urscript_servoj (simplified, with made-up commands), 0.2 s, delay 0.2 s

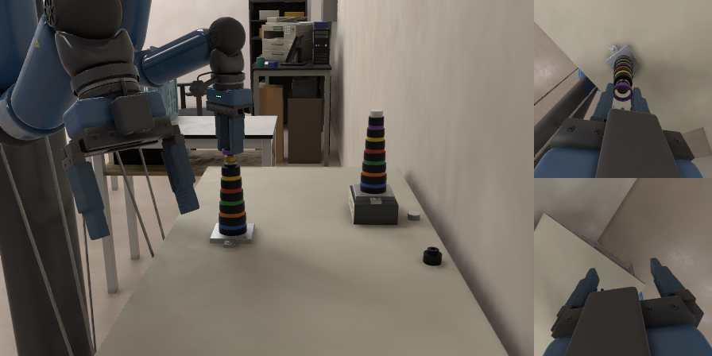R joints 30 -8 132 0 -100 0, 395 -398 278, 37 -21 -91, -50 -87 0, 94. L joints -14 -27 137 0 -110 75, 254 171 203, 0 0 -100, 87 -50 0, 33. Torso joints 831. Base. Camera 689 -862 480, -31 90 -30, 95 32 -1
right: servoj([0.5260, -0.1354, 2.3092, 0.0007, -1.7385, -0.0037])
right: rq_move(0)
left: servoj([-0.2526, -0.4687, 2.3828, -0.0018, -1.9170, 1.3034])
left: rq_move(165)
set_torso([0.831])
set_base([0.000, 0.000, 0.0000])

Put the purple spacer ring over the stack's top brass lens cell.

left: servoj([-0.2599, -0.4817, 2.3157, -0.0018, -1.8369, 1.3103])
left: rq_move(192)
set_base([0.000, 0.000, -0.0005])
